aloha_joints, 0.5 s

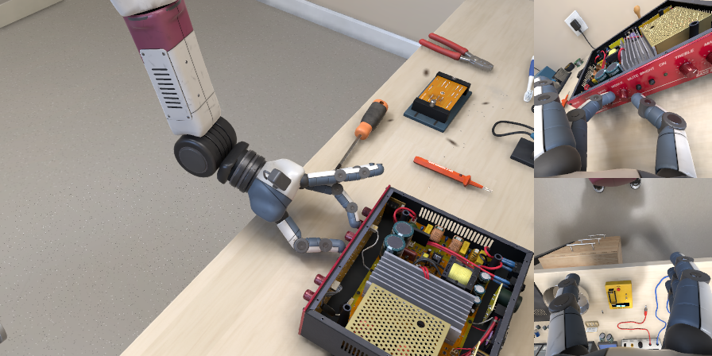R joints 152 11 71 105 -57 -72 -7, 509 25 150, 0 0 -100, 0 100 0, 126, tips 0 -75 145, 23 74 147, 0 74 147, -23 74 147. L joints 156 42 -18 104 -35 54 55, 708 558 44, 94 17 -30, -3 -83 -56, 23, tips 0 21 145, 23 -98 133, 0 -19 147, -23 -103 128. Torso joints 75. Camera 868 85 630, -37 60 -71, 82 57 5
[2.721, 0.730, -0.310, 1.809, -0.617, 0.944, 0.953, 0.18, 0.000, 0.021, 0.145, 0.023, -0.098, 0.133, 0.000, -0.019, 0.147, -0.023, -0.103, 0.128, 2.657, 0.184, 1.235, 1.826, -0.992, -1.261, -0.129, 1.00, 0.000, -0.075, 0.145, 0.023, 0.074, 0.147, 0.000, 0.074, 0.147, -0.023, 0.074, 0.147, 0.075]

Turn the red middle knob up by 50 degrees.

[2.711, 0.732, -0.306, 1.803, -0.622, 0.952, 0.949, 0.00, 0.000, 0.013, 0.145, 0.023, -0.102, 0.129, 0.000, -0.011, 0.147, -0.023, -0.103, 0.129, 2.657, 0.185, 1.235, 1.827, -0.992, -1.261, -0.128, 1.00, 0.000, -0.075, 0.145, 0.023, 0.074, 0.147, 0.000, 0.074, 0.147, -0.023, 0.074, 0.147, 0.075]
